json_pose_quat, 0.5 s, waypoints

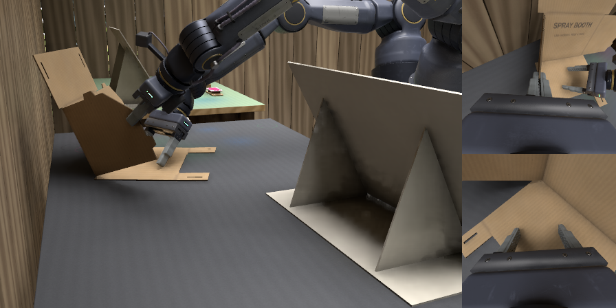R 731 92 18, 43 51 -75, 77 -64 0, 80. L 727 255 151, 66 -36 -66, -36 -92 14, 3. Base. Camera 521 1200 351, 1 -96 -28, -100 -1 0
{"right": {"position": [0.731, 0.092, 0.018], "rotation": [0.150, -0.847, -0.395, -0.322], "gripper": 0.080}, "left": {"position": [0.727, 0.255, 0.151], "rotation": [0.139, 0.901, -0.142, 0.385], "gripper": 0.003}, "base": [0.000, 0.000, 0.000]}

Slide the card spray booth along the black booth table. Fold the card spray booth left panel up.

{"right": {"position": [0.729, 0.091, 0.010], "rotation": [0.147, -0.849, -0.396, -0.316]}, "left": {"position": [0.668, 0.214, 0.104], "rotation": [0.030, 0.932, -0.068, 0.356], "gripper": 0.000}}
